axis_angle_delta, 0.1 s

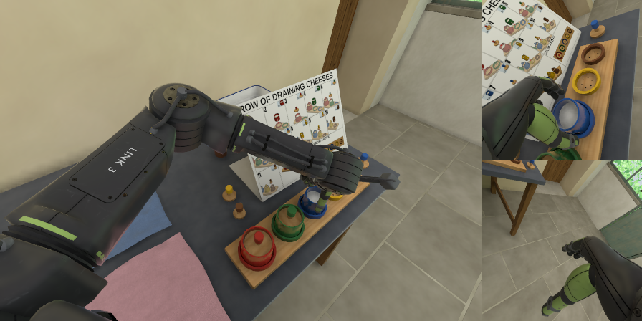R 157 -569 190, 0 0 -100, 100 0 0, 96, tips 15 -12 123, 21 106 124, 4 106 125, -13 107 122, -28 104 102. L 509 -63 86, 0 0 -100, -99 -15 0, 79, tips 15 0 124, 24 -93 125, 6 -93 126, -10 -41 66, -21 -39 59. Base. Head 18 45. Camera 98 22 576, 67 22 -71, 31 -95 0

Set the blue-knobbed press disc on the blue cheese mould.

right position: 0.0 0.0 0.0; rotation: -0.84 -0.54 -0.01 0.1
left position: 0.0 0.0 3.9; rotation: 0.92 0.03 -0.38 0.1; gripper: 7.9; thumb: 0.0 0.0 0.0; index: 0.0 0.0 0.0; middle: 0.0 0.0 0.0; ring: 0.0 0.0 0.0; little: 0.0 0.0 0.0
base: 0.0 0.0 0.0
head: -0.1 0.0
